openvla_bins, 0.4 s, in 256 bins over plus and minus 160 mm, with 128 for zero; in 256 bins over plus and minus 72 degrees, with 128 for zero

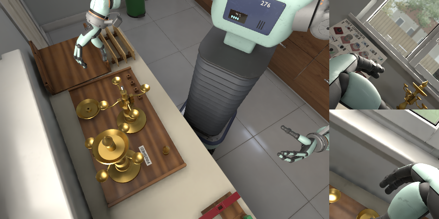R -232 -160 639, 10 71 70, -90 36 -24, 53, tips 13 7 104, 20 73 105, 5 72 105. L 382 100 620, -92 -38 9, 36 -76 54, 81, tips 13 10 103, 18 -89 104, 3 -89 105. Camera 829, 2 -49 -87

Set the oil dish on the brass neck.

86 154 187 132 129 133 163 128 128 128 128 125 128 128 127 128 128 128 128 128 128 128 255 128 128 128 128 128 128 128 128 128
